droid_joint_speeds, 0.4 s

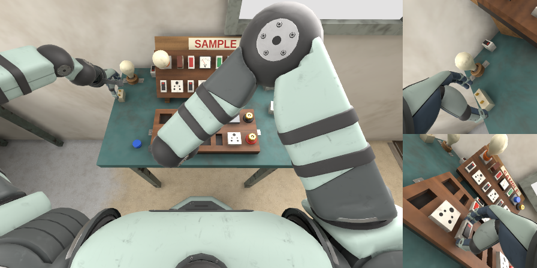R joints 124 -19 65 120 74 12 53, 369 43 42, 2 0 -100, 99 -11 2, 37, tips 10 13 104, 22 62 105, 6 64 105, -9 36 47. L joints 118 53 48 98 45 14 -43, 571 324 55, 0 0 -100, -99 -11 0, 60, tips 13 -3 104, 20 -75 105, 5 -75 105, -8 -34 55. Torso joints 657. Base. Head 0 63. Camera 115 3 570, 45 0 -89, 0 -100 0

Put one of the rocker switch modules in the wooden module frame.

[-0.11, 0.01, 0.01, -0.03, 0.08, 0.05, -0.02, 0.72, -0.004, 0.000, 0.000, 0.000, 0.000, 0.000, 0.000, 0.000, 0.000, 0.000, 0.000, 0.000, -0.01, -0.01, 0.00, -0.01, -0.01, 0.00, 0.00, 0.25, 0.000, 0.000, 0.000, 0.000, 0.000, 0.000, 0.000, 0.000, 0.000, 0.000, 0.000, 0.000, 0.001, 0.000, 0.000, 0.000, 0.00, 0.00]
